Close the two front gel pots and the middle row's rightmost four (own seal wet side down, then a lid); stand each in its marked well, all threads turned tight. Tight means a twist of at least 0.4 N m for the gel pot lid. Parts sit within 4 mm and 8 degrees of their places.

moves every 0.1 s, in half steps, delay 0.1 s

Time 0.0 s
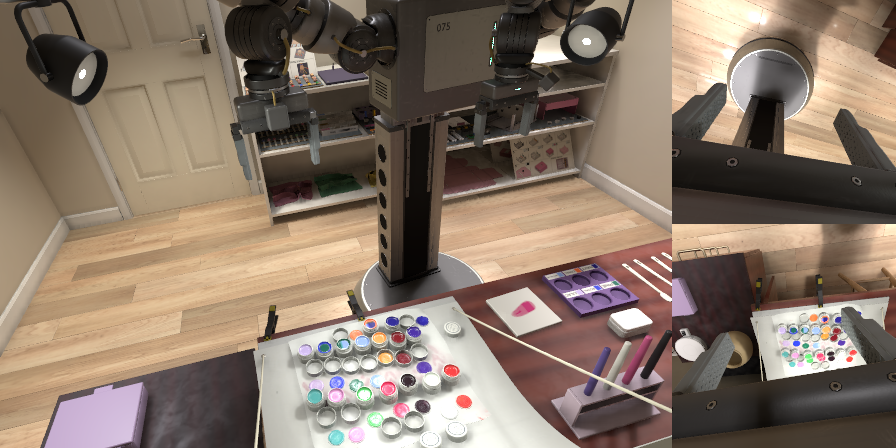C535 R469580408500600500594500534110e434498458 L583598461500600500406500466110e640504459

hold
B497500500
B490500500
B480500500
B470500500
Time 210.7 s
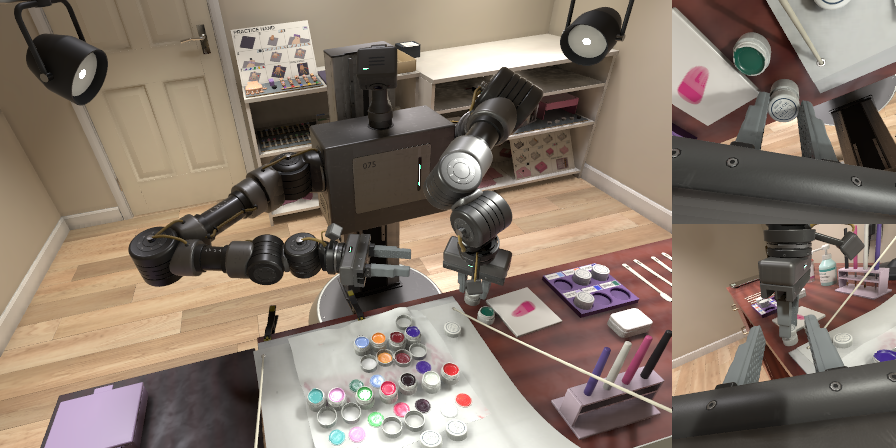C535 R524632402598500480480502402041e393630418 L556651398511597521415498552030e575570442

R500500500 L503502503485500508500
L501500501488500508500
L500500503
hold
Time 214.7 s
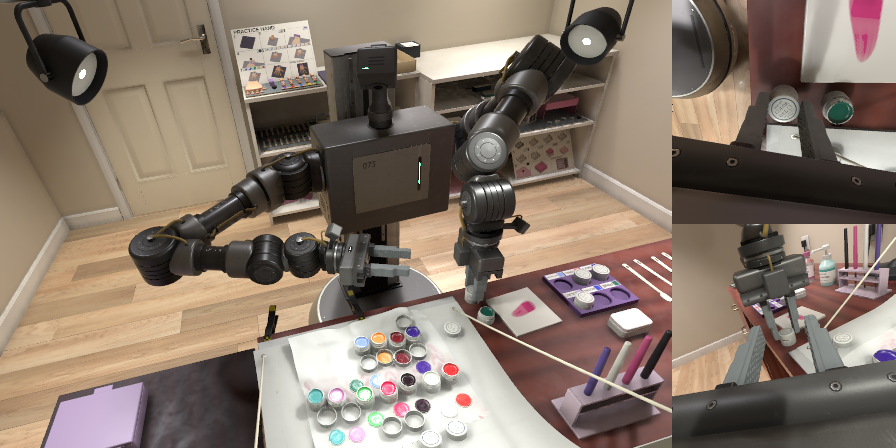C535 R524632402598500480480502402041e393630418 L557653399500600500499500400030e592559451

hold
hold
L503508500501502499500
hold
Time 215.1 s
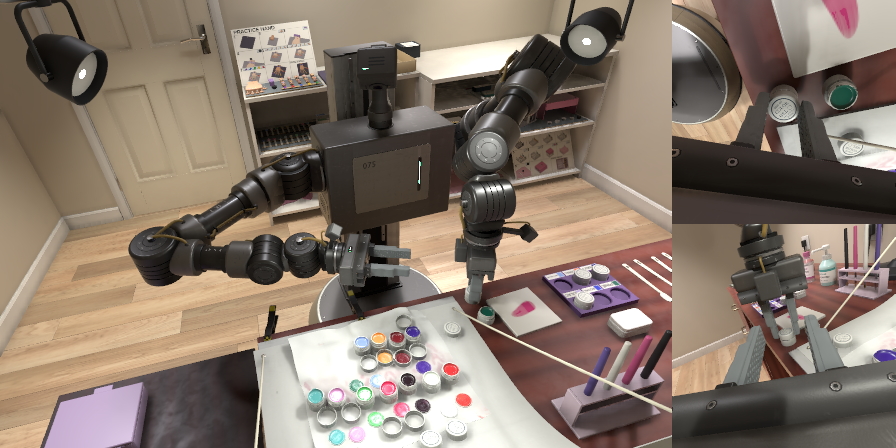C535 R524632402598500480480502402041e393630418 L557653399500600499477499403030e592558451

hold
L501498499
L500488500501492499500
L499480499500456500500
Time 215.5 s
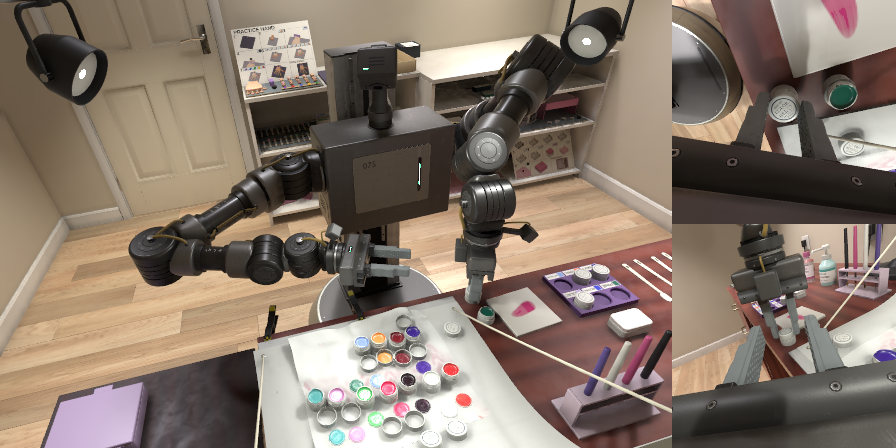C535 R524632402598500480480502402041e393630418 L557653399500600500477500403030e591558451

L497476497500416500500
L497478497500392500500
L497480494500386500500
L496480496500386500500
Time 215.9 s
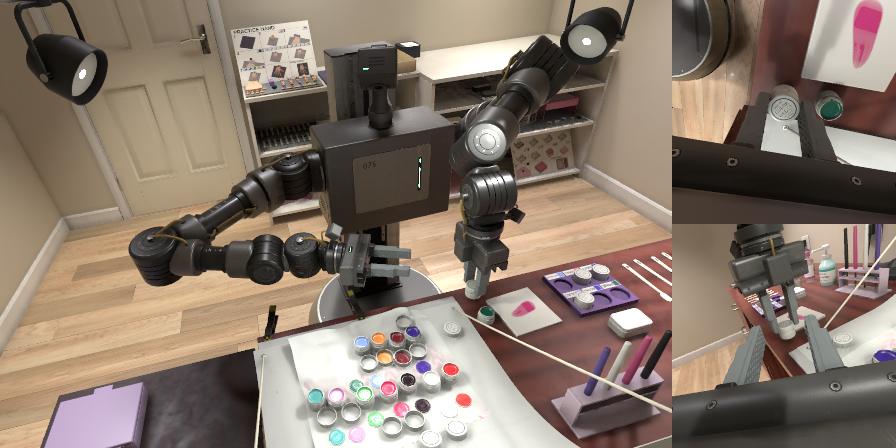C535 R524632402598500480480502402041e393630418 L556648399500600500544500410030e593560450

L496480496500386500500
L496480496500388500500
L496480496500388500500
L496480496500386500500
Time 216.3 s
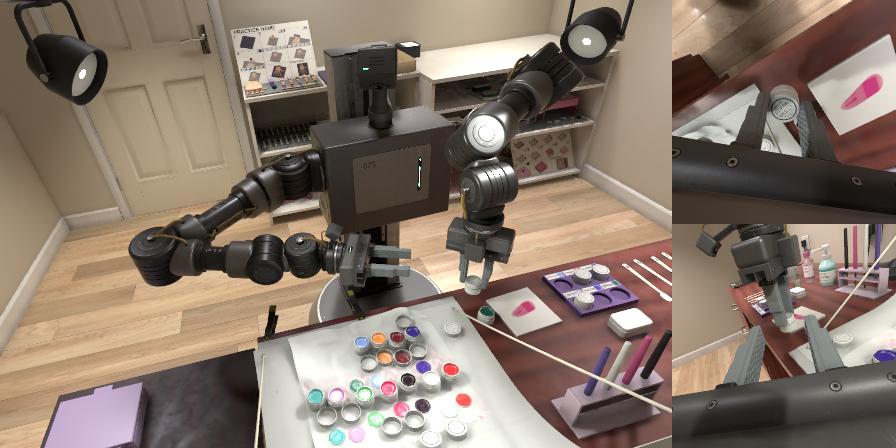C535 R524632402598500480480502402041e393630418 L555644398500600500591500459030e594562449

R503502500 L496480496500386500500e491500498
R525510496e526504478 L496480496500386500500e486494504
R552522490e550514457 L496478496500386500500e483488506
R574530484e574526443 L496480496500388500500e483490506
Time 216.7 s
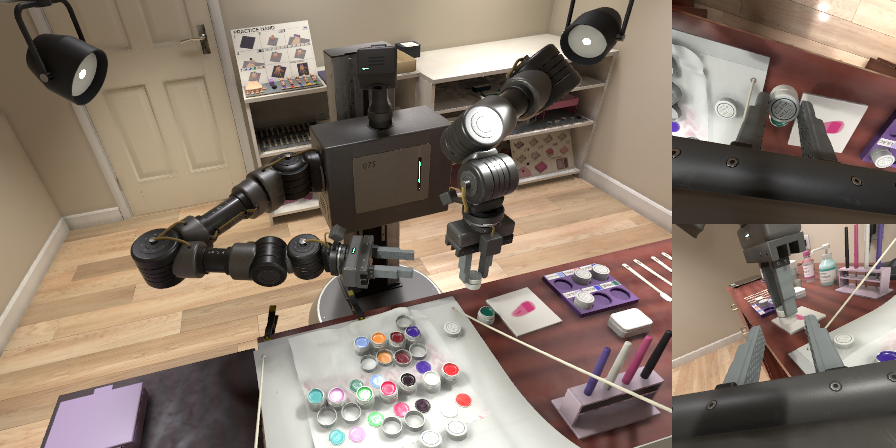C535 R527633402598500480480502402041e395630416 L554640397500600500593500537030e593562448

R585534480e585534442 L497482494500386500500e483490506
R586528483e585532448 L497488497500386500500e489494503
R580522486e581524455 L499496499500386500500e496498502
R569514487e569516466 L500500500500386500500e499500499
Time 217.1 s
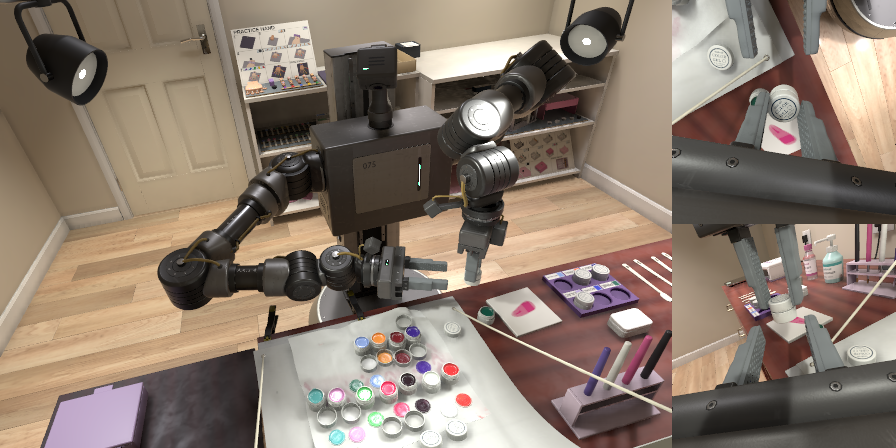C535 R544639398598500480480502402041e411636405 L554637396500600500538500593030e591561449

R557508487e560510473 L500500500500386500500e500500500
R545502489e547506481 L499500499500386500500e499498501
R534500493e535504486 L500500500500386500500e500502500
R518500498e518502492 L500500500500384500500e501502499
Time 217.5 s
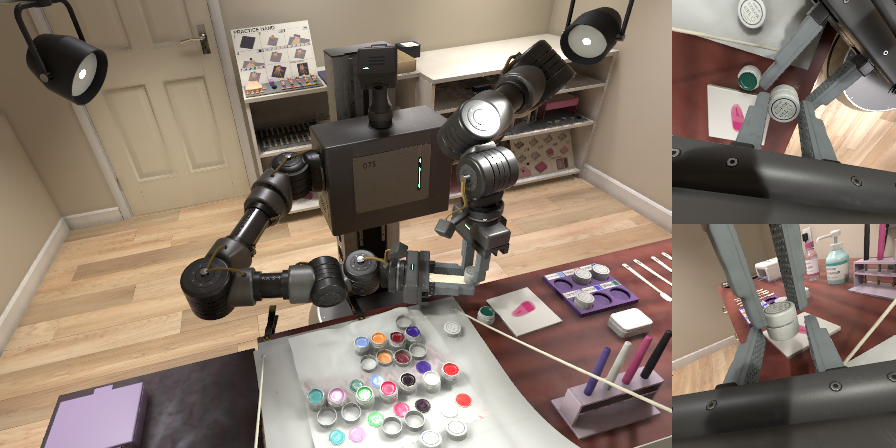C535 R555641396598500480480502402041e423638399 L554637396500600500461500592030e590561449

R506500500500500500460e506500497 L501500499500392500500e500498503
R500498500500500500460 L501500499500430500500
R499500501500500500461 L500498500500472500500
hold
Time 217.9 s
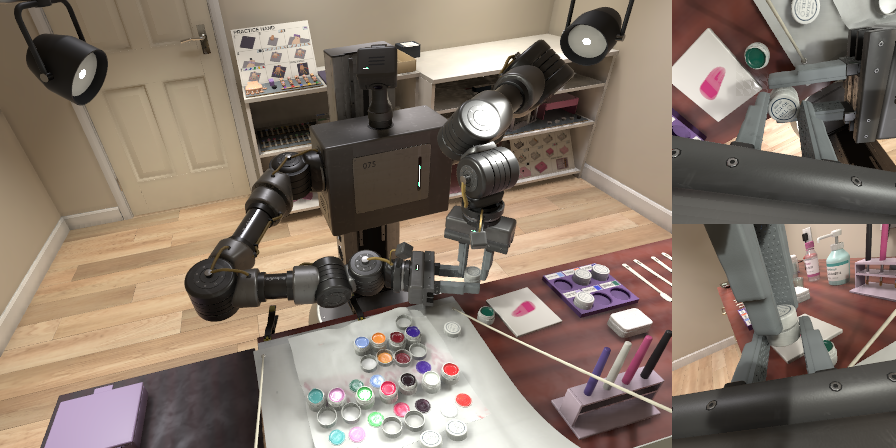C535 R557641395598500480480502402030e426638398 L554637396500600500415500553030e590561449

L500500500
hold
hold
hold
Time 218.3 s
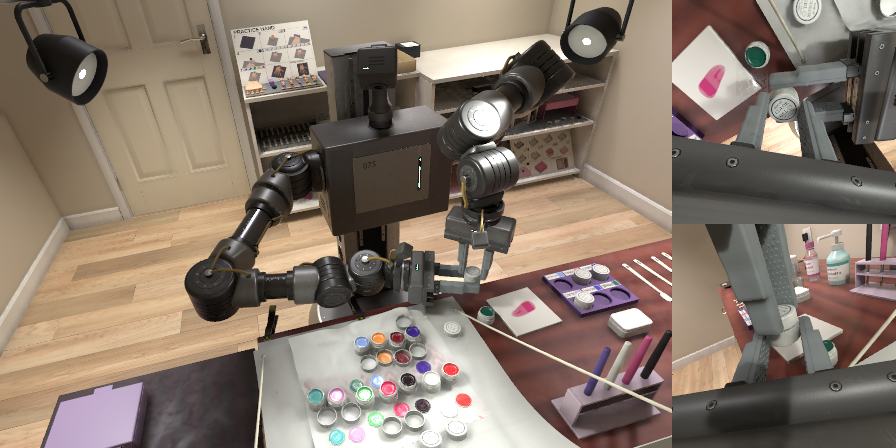C535 R557641396598500480480502402030e426639398 L554637396500600500415500552030e590561449

hold
L500500500499544501500
L500500500499586501500e492482517
L500498500500610500500
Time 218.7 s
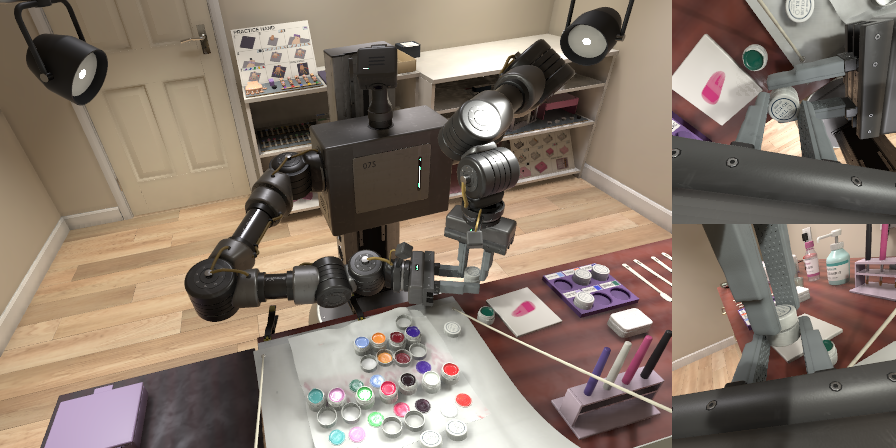C535 R557641395598501480480502402030e426639398 L554637396500600500433499574030e590559450

L500498500499612499500
R500498500 L500498500497612500500
L500500500499610501500
L500500500500610500500e483478519
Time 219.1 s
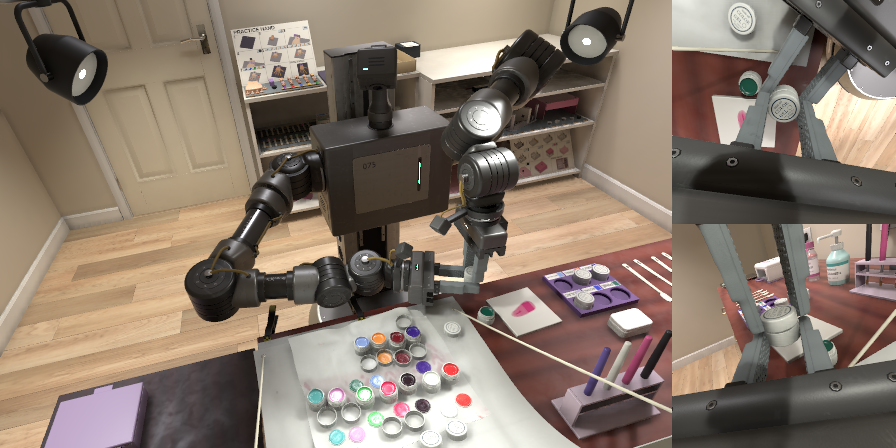C535 R557641395598500480480502402030e426639398 L554637396500600500495500600030e587556453

L499500501500612500500
L499498501499610499500e491488513
L501500501499610501500e500498503
L500500500499610501500e503502500
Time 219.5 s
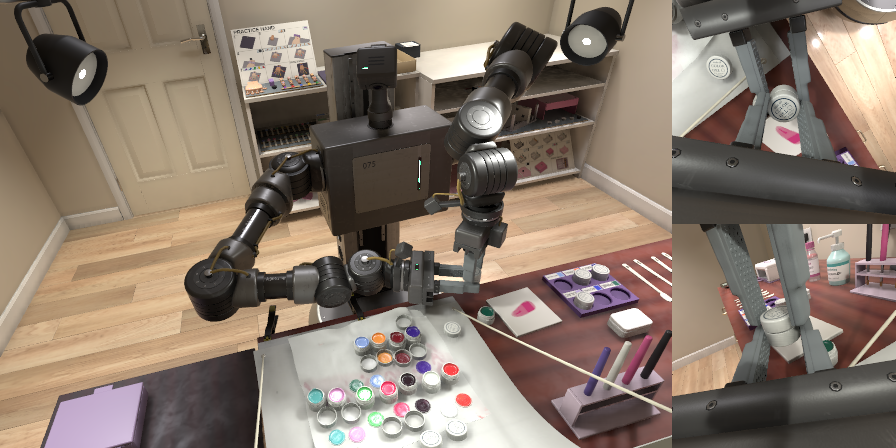C535 R557641396598500480480502402030e426639398 L554637396500600500566500575030e584553456

L500500500500612500500e501500501
L500500500500612500500e500500500
L500500500500612500500e503498500
L501500501499610501500e504498501
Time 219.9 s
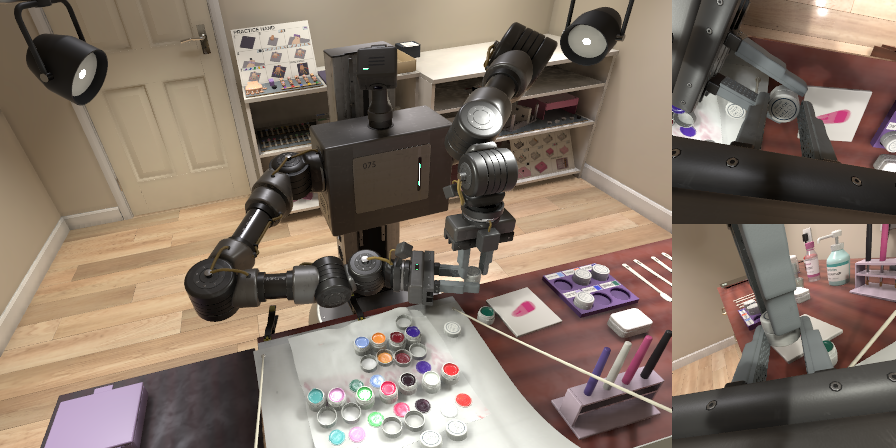C535 R557641395598500480480502402030e426639398 L554637396500600500600500507030e584553456

L501500501499612501500e503498503
L500500500500612500500e501500501
L500500500500612500500e501502499
L500500500500610500500e504502498
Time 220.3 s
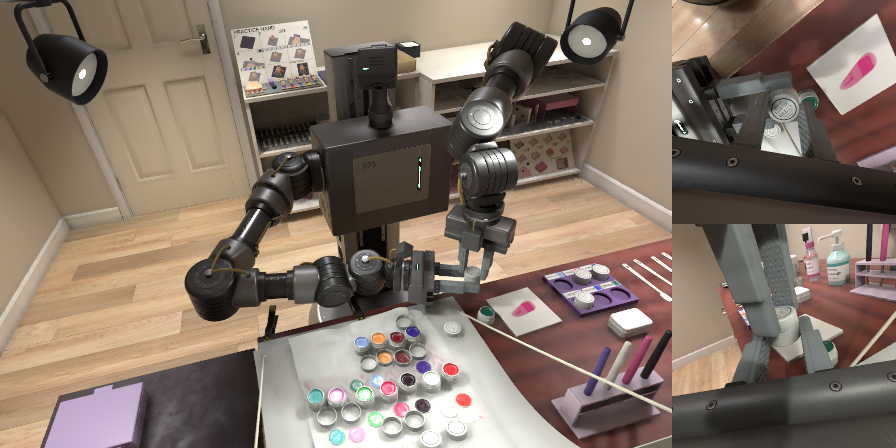C535 R557641396598500480480501402030e426639398 L554637396500600500569500428030e584553456

L501500499500612500500
L500500500500612500500e500498503
L500500500500608500500e504502498
L500500500500572500500
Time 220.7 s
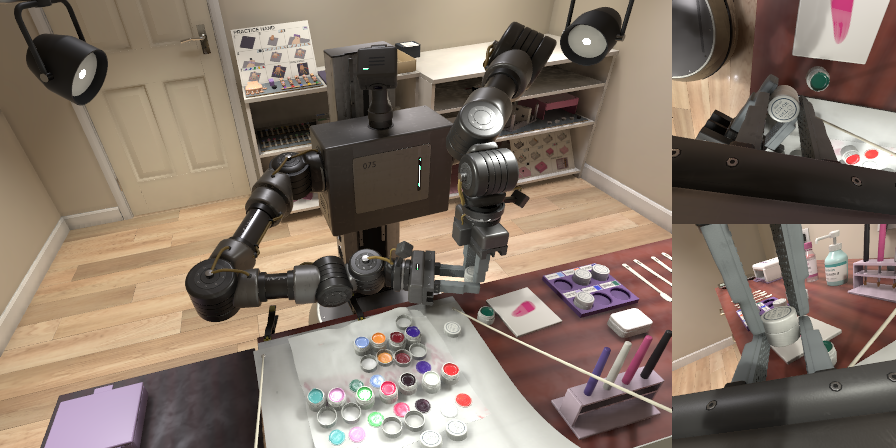C535 R557641395598500479479502402031e426639398 L554637396500600500510500400030e584553457

hold
L499500501500508500500
hold
hold
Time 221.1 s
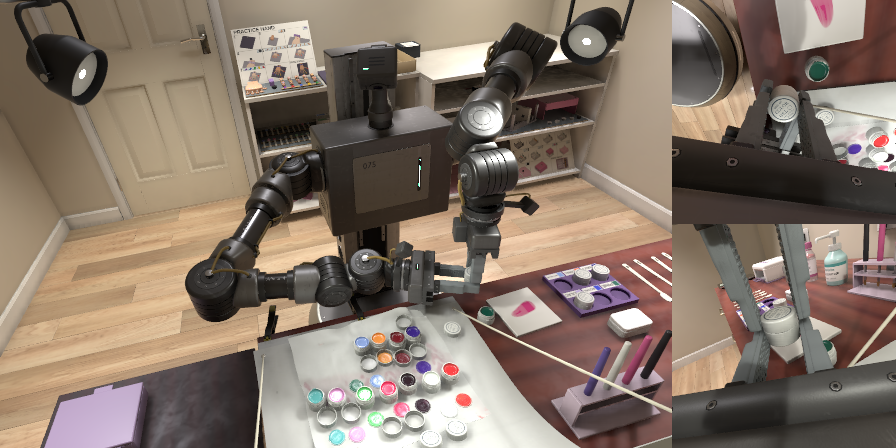C535 R557641395598500479479502402030e426639398 L554637396501600500489500401030e584553456

L501500501500528500500
L500500500500550500500e507502498
L500500500500562500500
L500500500501560501500
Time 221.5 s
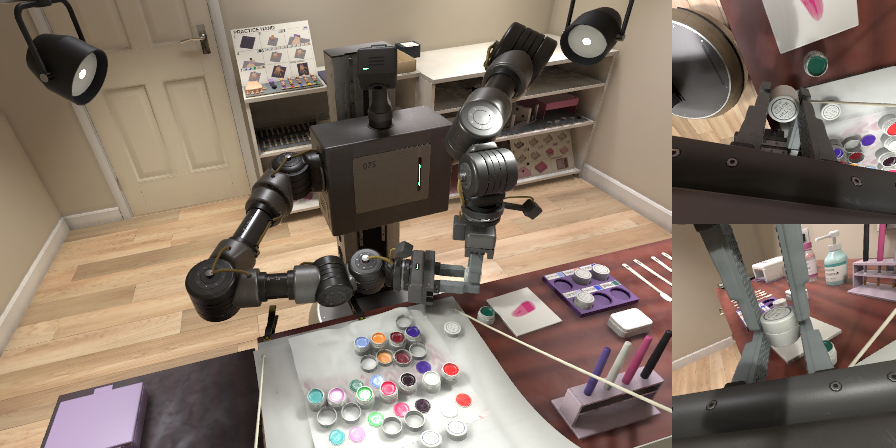C535 R557641395598500478478502402030e426639398 L554637396501600500469500405030e584553456

L501500501501542501500
hold
hold
hold
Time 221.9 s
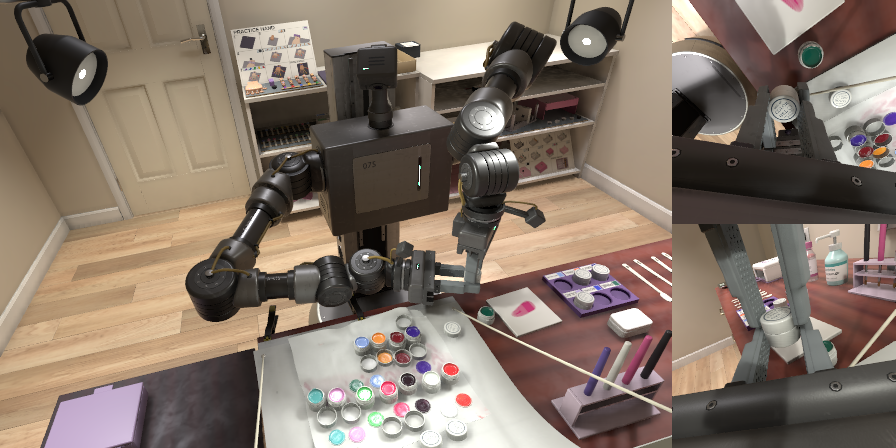C535 R557641395598501479479502402030e426639398 L554637396500600500449500414030e584553457

hold
R499500501501498499514
hold
hold
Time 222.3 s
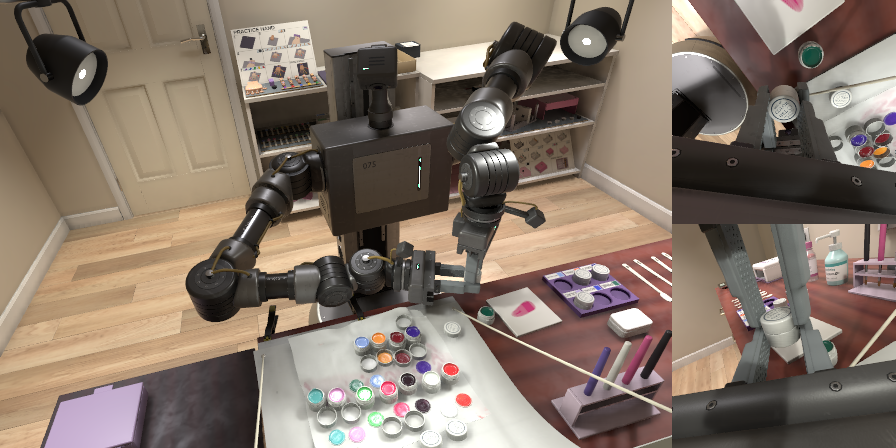C535 R557641395598500479479502402031e426639398 L554637396500600501448501414030e584553457

hold
hold
hold
R489500503
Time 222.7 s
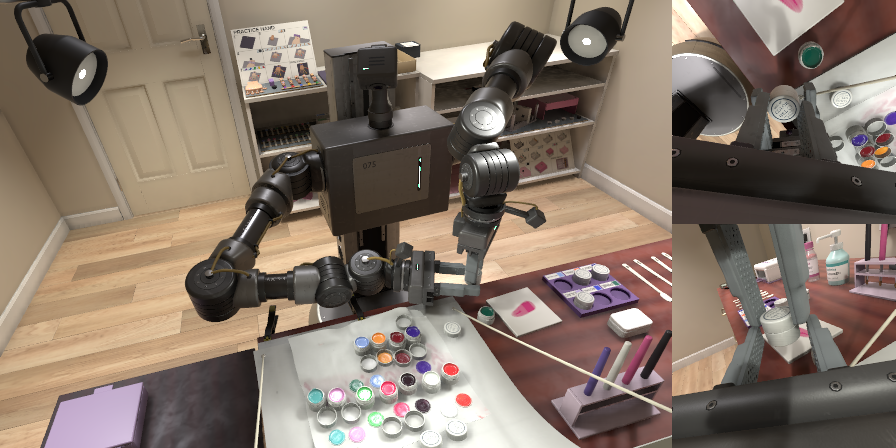C535 R557641396598500480480502402044e426639398 L554637396500600500448500415030e584552457

R471500506
R450494511
R430484515
R423466516 L504500501500476500500
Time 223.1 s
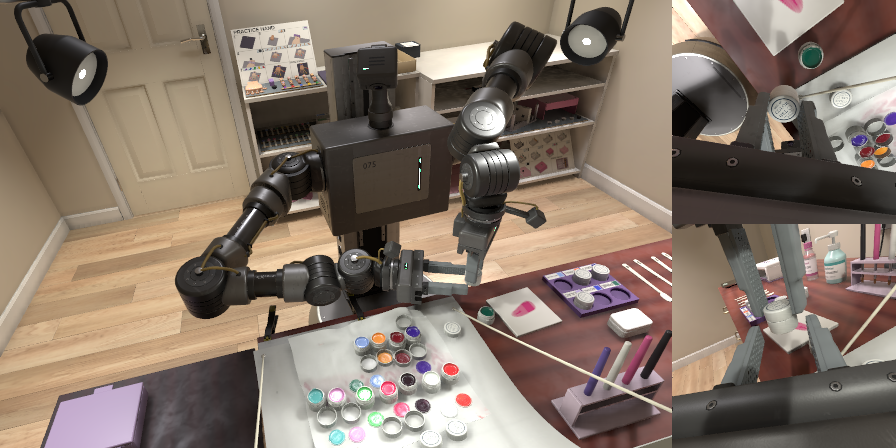C535 R550640397598500479479502402044e420639401 L554637396500600500448500415030e584552457

R423446516e421448539 L514500499500434500500
R432448498500500503500e427438539 L534500498500402500500
R443474467503502508500 L555502496499390499500
R452502443513506525500 L573504496500390500500
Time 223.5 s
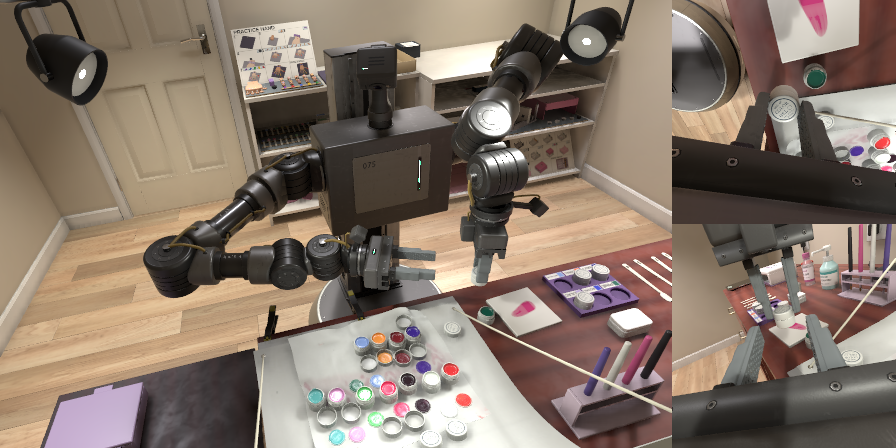C535 R533631396598502479479502402044e402627410 L560637396500600500504500400030e591554455

R453518433526514545500 L586504494500390500500
R447522428534520561486 L600504494500388500500
R443522429536524568500 L610504495500388500500
R440522429537524569500 L612506493500390500500
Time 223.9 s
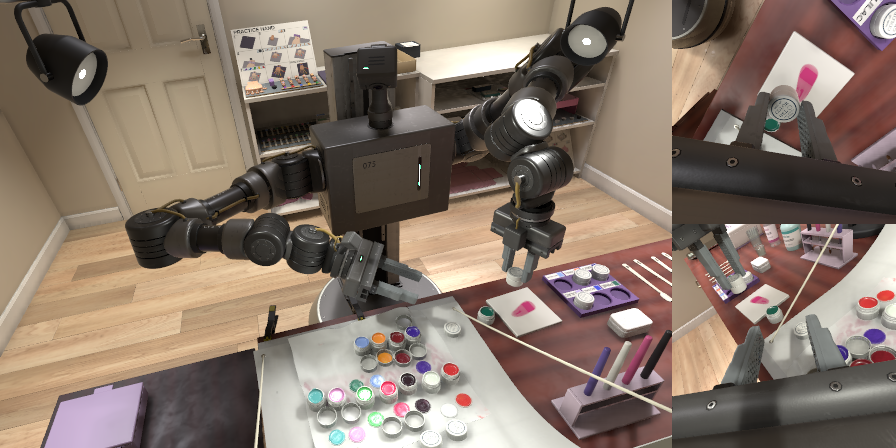C535 R524635384590536473468511406041e400614412 L577638395500600500566500425030e602557454

R439520431537524569500 L613506492501390499500
R436520434537524569500e586390483 L610506492501390499500
R435516435537524569500 L607504492500388497500
R433516437539524570500 L597504494500388497500e540518507
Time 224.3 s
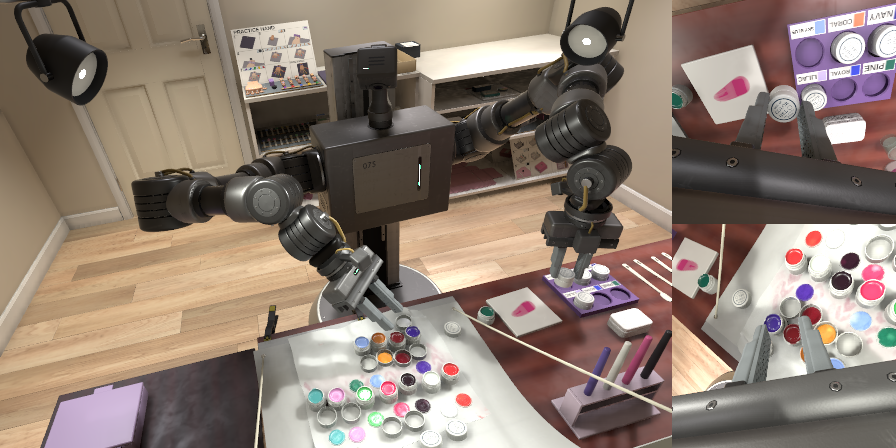C535 R511639370558578476447514417030e411593410 L599639393499600500600501493030e616562454

R435516441539522570500e659406482 L583504495500388500500e530512506
R438518444534520566500e677416493 L562504494500390500500e519508503
R441520446530518559500e688438498 L544502496500390500500e510506501
R454524456520514543500e653472498 L525500499501414499500e501500501
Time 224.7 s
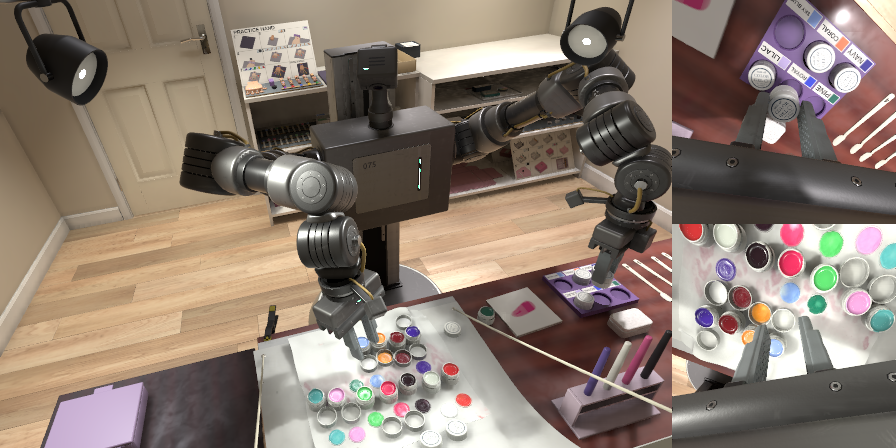C535 R498642358515599494430506429030e439574407 L615640392499600500575500566030e623566455

R473532470510506522500e582500493 L508500500501454499500e499498501
R488532486e522512490 L499498499
R494522495e503508494 L497498500499498499500
hold
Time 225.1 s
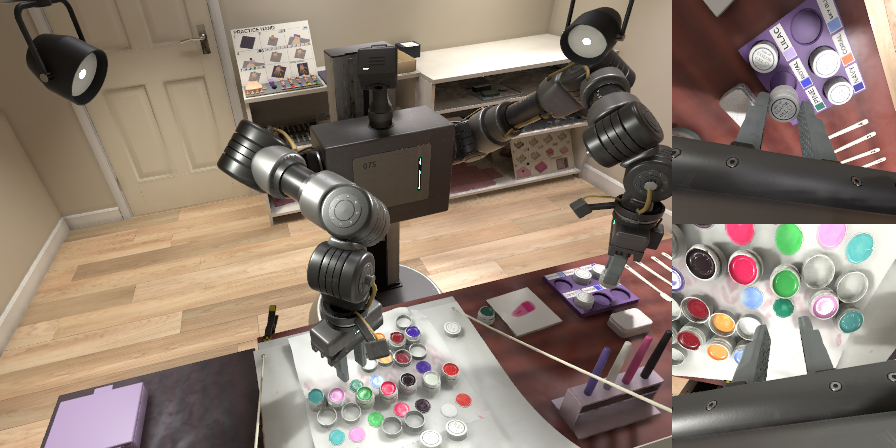C535 R493648353501600501426501433030e458572406 L617640392500600500552500585030e623566455

R503500500499500501500 L501500501
hold
hold
hold
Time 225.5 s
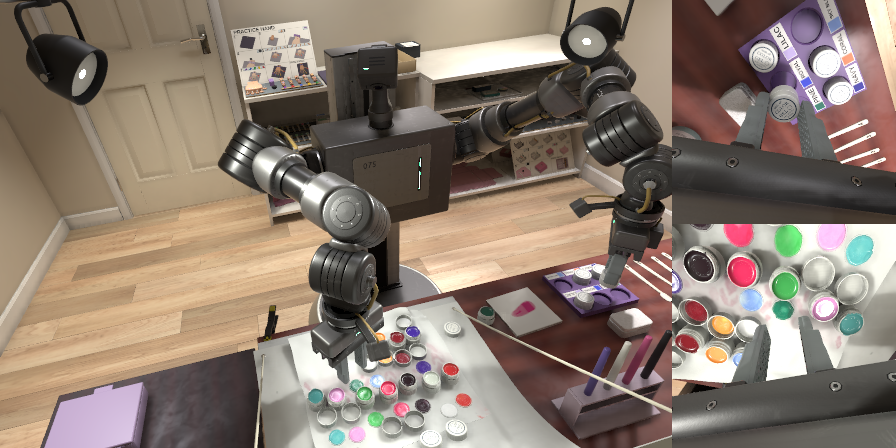C535 R493648353500600500426500433030e458572406 L617640392500600500552500585030e623566456

hold
R501518501 L501522501
R500534500 L501544501
R500540500 L500552500
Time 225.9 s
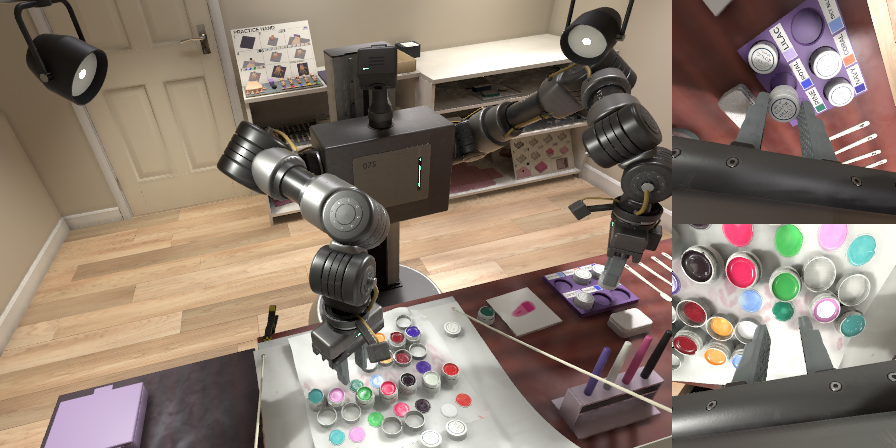C535 R493650353500600500426500432030e458572406 L617643392500600500552500585030e624566455

R501530499 L501544499
R500518500 L501532501
R499512501 L500522503
R500508500 L499512501
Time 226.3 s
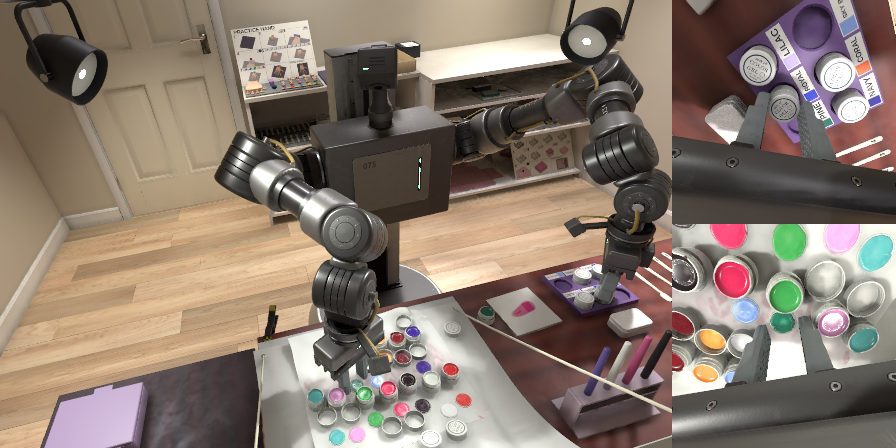C535 R493656353500600500426500433030e456576404 L617651392500600500552500585030e628572454

L500504500500500500510
L500500500500500500507
hold
hold
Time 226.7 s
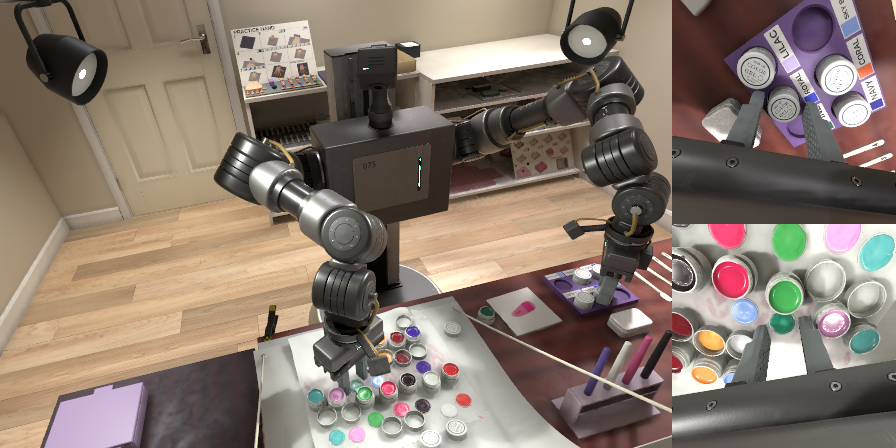C535 R493656353500600500426500433030e456576404 L617652392500600500552500585037e629572454

hold
hold
R501504499 L501480499
R503504497 L499460499
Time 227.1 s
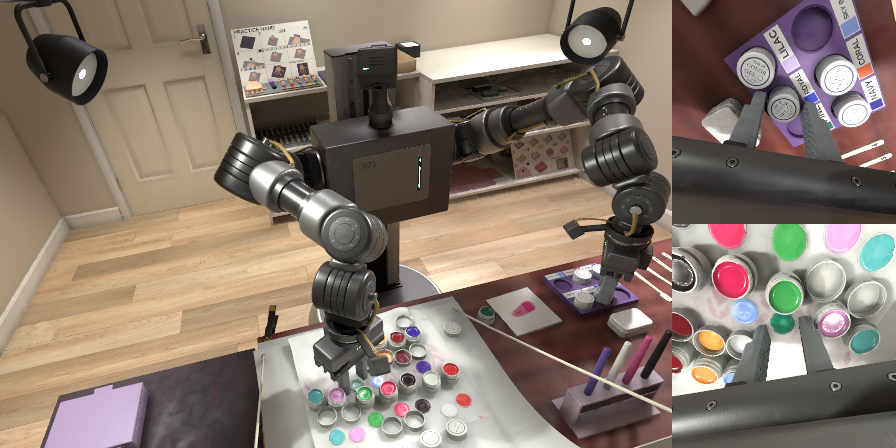C535 R493656353500600500426500433030e456576404 L617652392500600500552500585037e629572454

R504504496 L490440499
R504504496 L480434501504498504500
L462442506514484521500e454476494
L447458508526466540500e455494481
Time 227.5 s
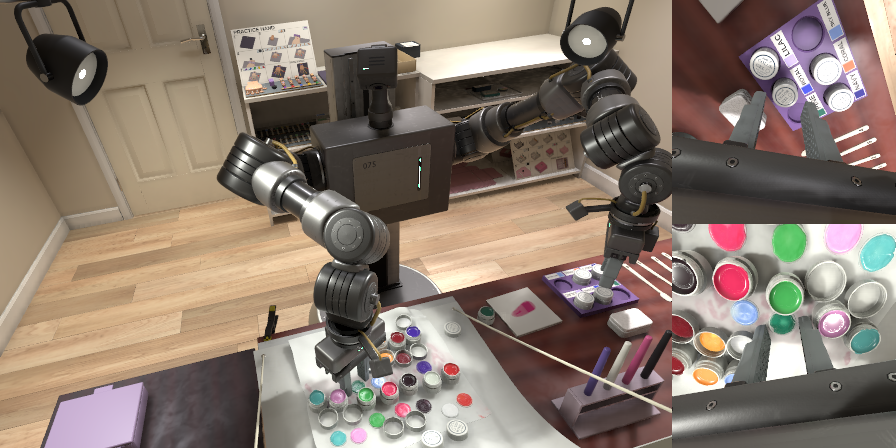C535 R494656352500600500426500433030e458576404 L615640392498600501551500586037e624567455

L437470510532456551500e471510476
L434474507532456554500e496522480
L431478508534456555500e528530490
L430480506534456555500e559544497
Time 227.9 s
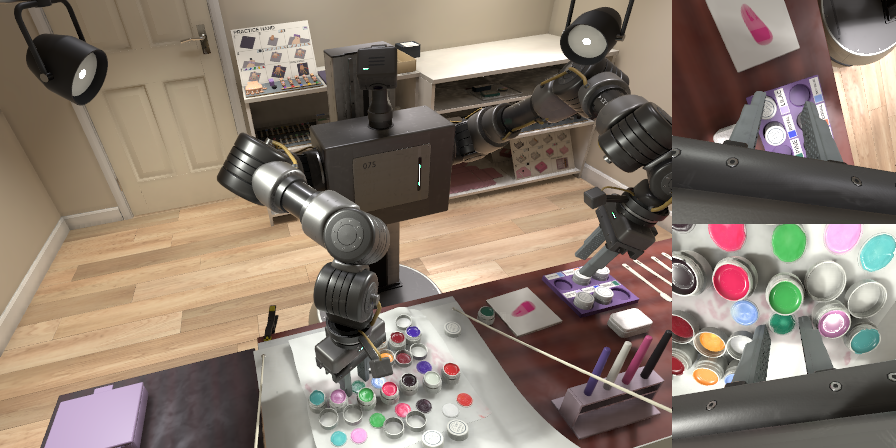C535 R494656352500600500426500433030e458576404 L602633394462591515525494597037e618567451

L431480505534456555500e587564503
L434480505532458554500e608588512
L438478503532458551500e620614520
L441478500531458549500e617638525
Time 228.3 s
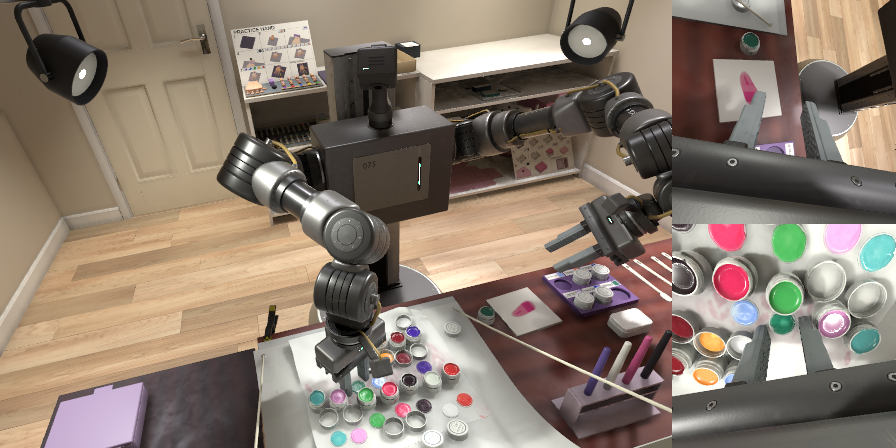C535 R494656352500600500426500433030e458576404 L587629395427566517501476597037e633579452

L440474497531456552500e611662533
L440472497532454554500e591678537
L442470496532454556500
L443470494532452556500
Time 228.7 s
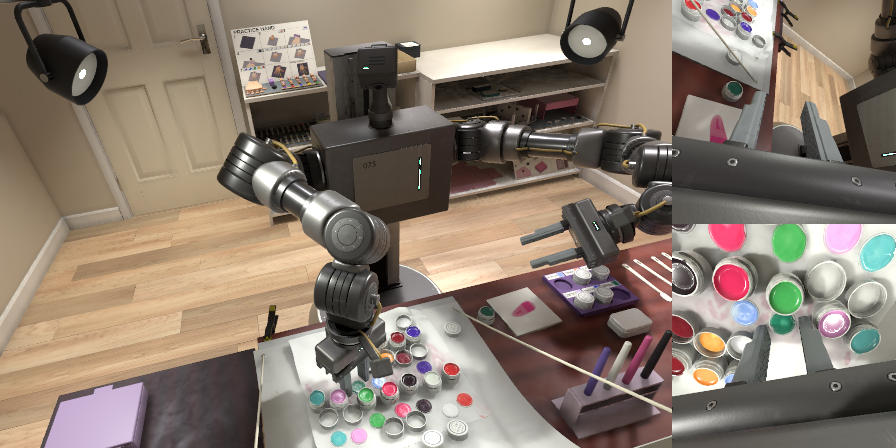C535 R494656352500600500426500433030e458576404 L575624395406535504486453587037e653608457

L449470494531456552500
L456472495528460550500
L471480496519472536500
hold
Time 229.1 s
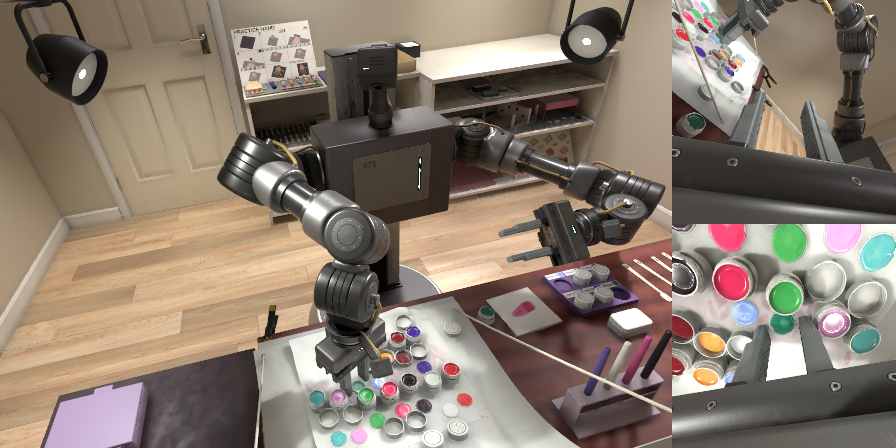C535 R494656352500600500426500433030e458576404 L565619394402504480483431571037e658639463

L499496499
hold
hold
R500504500500500500497
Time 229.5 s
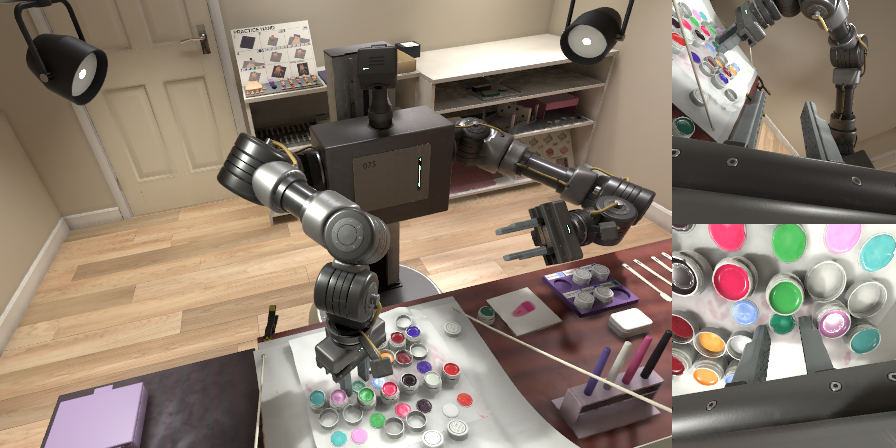C535 R494656352500600500426500433030e458576404 L564618394403500477484429569037e658645464

hold
hold
hold
R501504499
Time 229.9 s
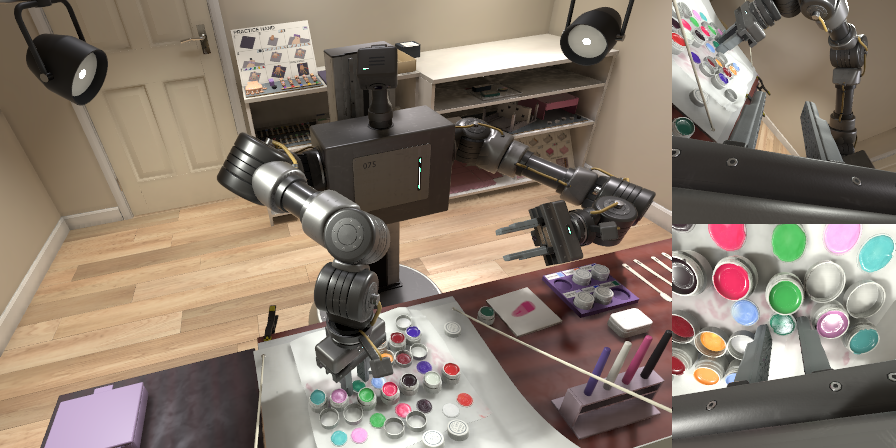C535 R494656352500600500426500433027e458576404 L564618394403500477484429569037e658645464

hold
R503504497
hold
R503504497
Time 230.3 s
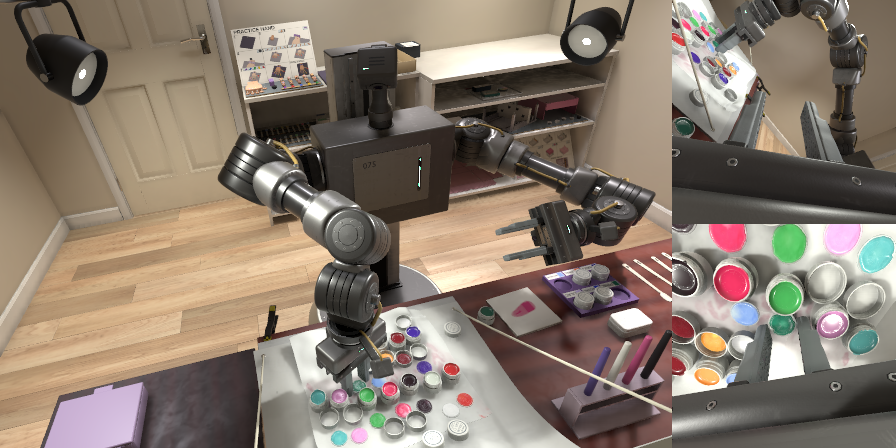C535 R494656352500600500426500433027e458576403 L564618394403500477484429569037e658645464

hold
hold
R500504497500500500497
R500504497500500500506
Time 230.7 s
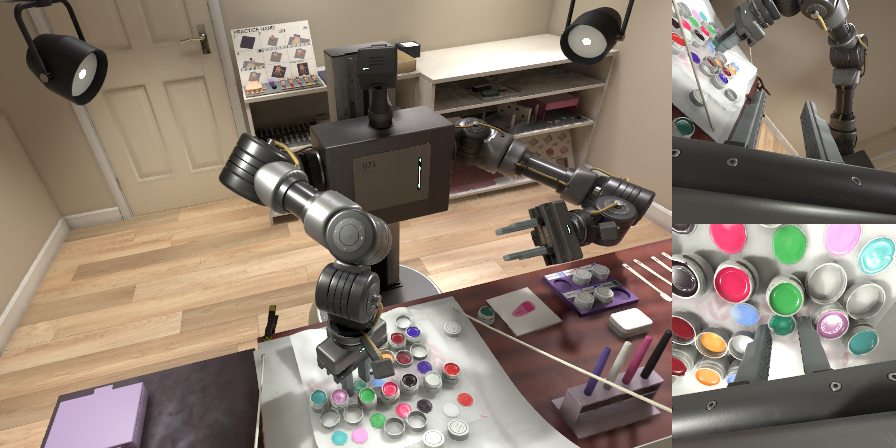C535 R494656352500600500426500433027e458577403 L564618394403500477484429569037e658645464

hold
hold
hold
hold
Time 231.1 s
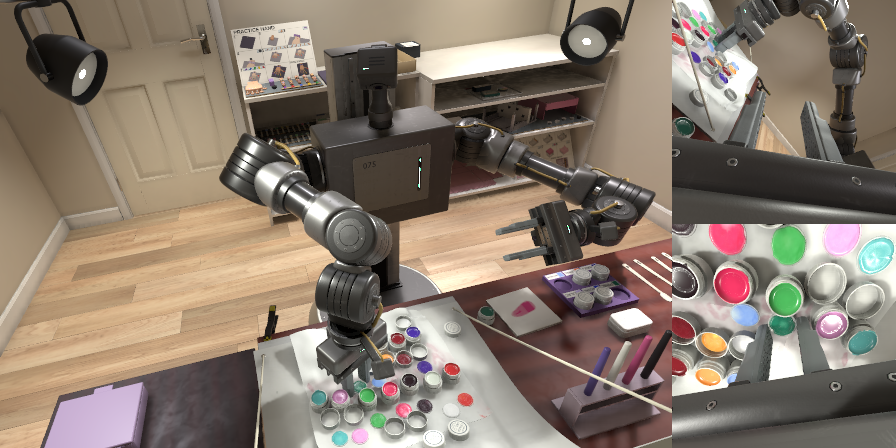C535 R494656352500600500426500433026e459577403 L564618394403500477484429569037e658645464

R499504501
R497502503
R497500503
R497496503
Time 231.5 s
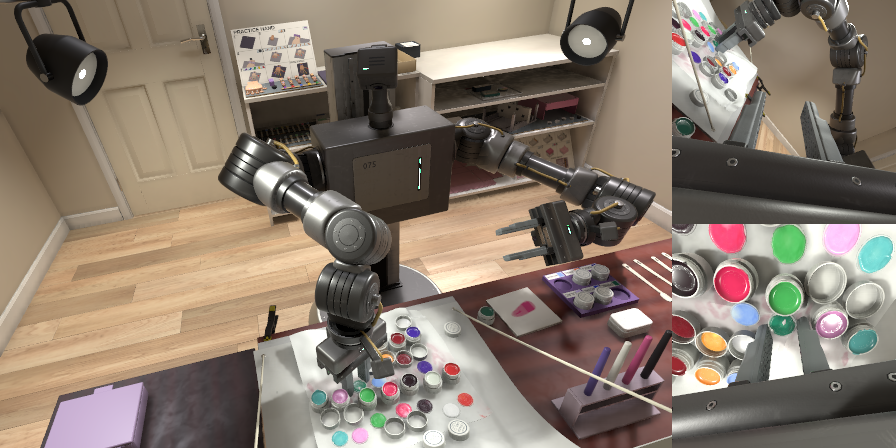C535 R494656352500600500426500433026e458576403 L564619394403500477484429569037e658645464

R499490501
R500484500
R500472500
R500460500
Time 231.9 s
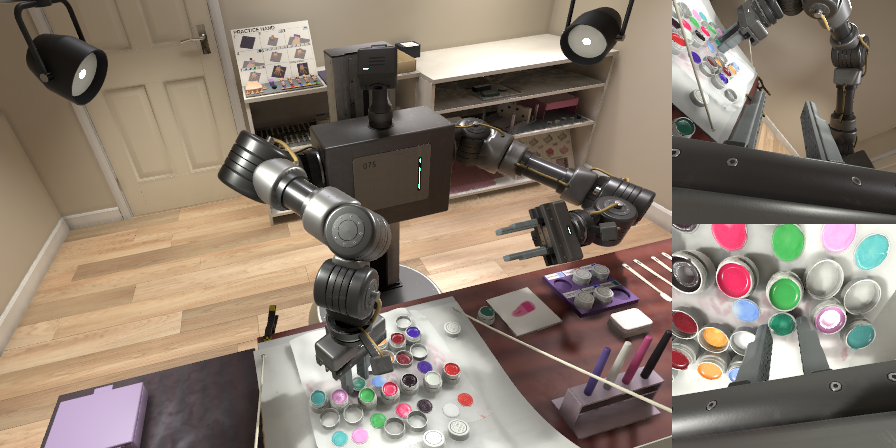C535 R494654352500600500426500433026e458575404 L564618394403500477484429569037e658645464

R500450500
R503444503501500499500
R520444513505510488500
R541442526507520474500
